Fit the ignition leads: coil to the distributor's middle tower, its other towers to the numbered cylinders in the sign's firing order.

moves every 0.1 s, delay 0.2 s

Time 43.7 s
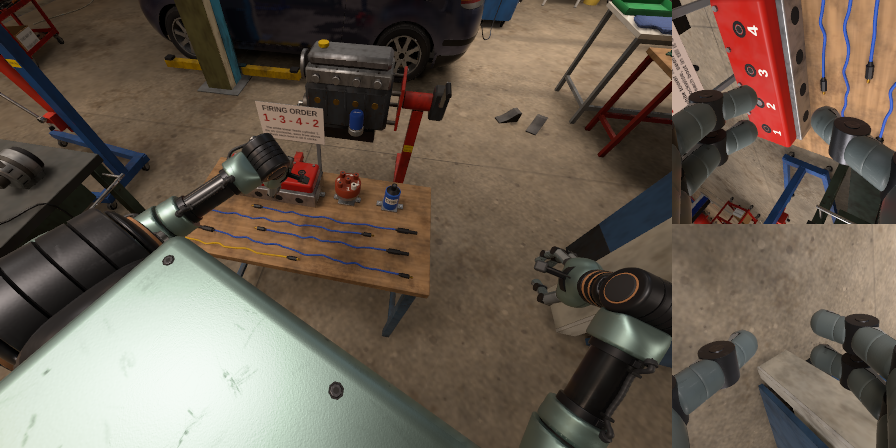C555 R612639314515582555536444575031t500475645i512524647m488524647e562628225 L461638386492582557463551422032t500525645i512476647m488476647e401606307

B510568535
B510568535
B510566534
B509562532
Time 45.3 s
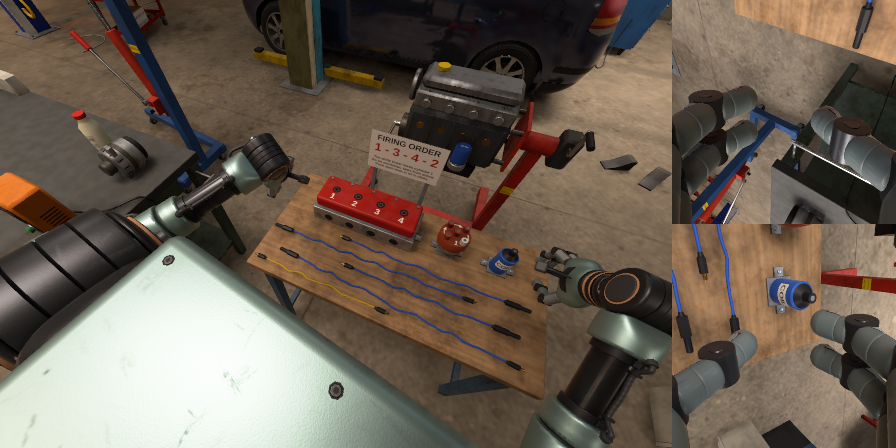C555 R612639313515583554536444575031t500475645i512524647m488524647e564628223 L461639385492582557463550422032t500525645i512476647m488476647e403605305

hold
hold
hold
R500502499e500503501 L500502499e501504500
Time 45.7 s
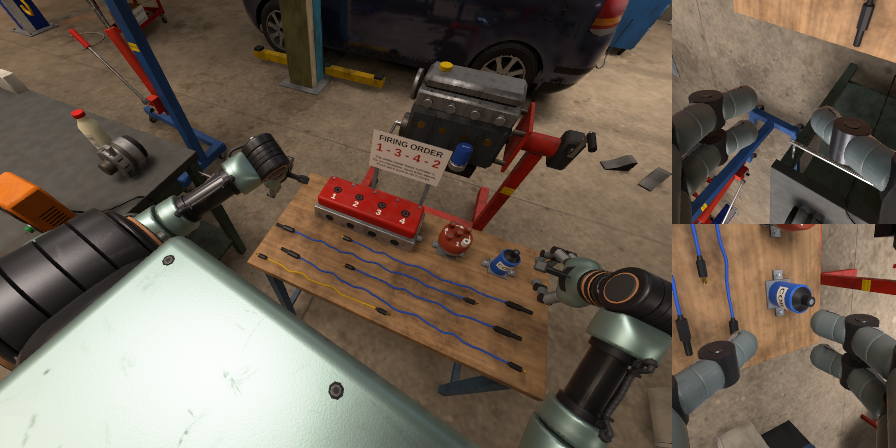C555 R612639313516583554535444575031t500475645i512524647m488524647e565628222 L461639385492582556463550422032t500525645i512476647m488476647e404605304

R499508499e500508501 L499508499e501510500
R499514499e501515501 L499514499e501516500
R500519499e501520501 L500518499e501521500
R501523499e500522500 L500522499e502525499
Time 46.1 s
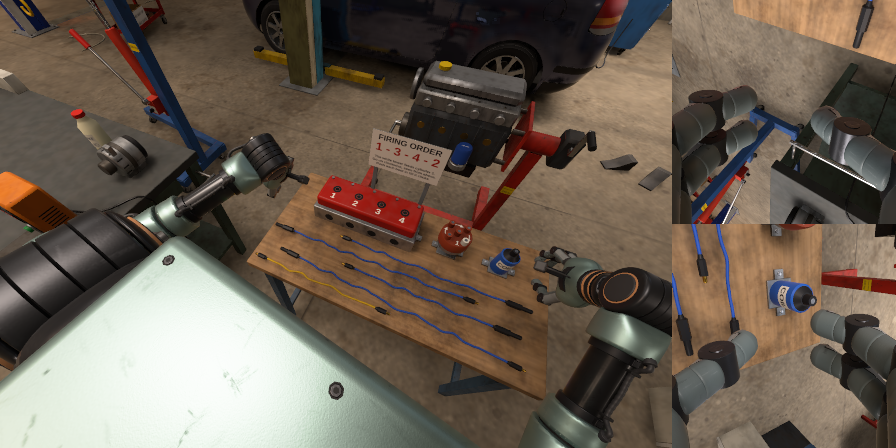C555 R612639313515583554535444575031t500475645i512524647m488524647e564628223 L461639385492582557463550422032t500525645i512476647m488476647e404605305

R501527498e499523498 L500526498e504527497
R500525498e499523499 L500525498e503526497
R500522498e500522500 L500522498e502524499
R500520499e501522501 L500520499e501523500
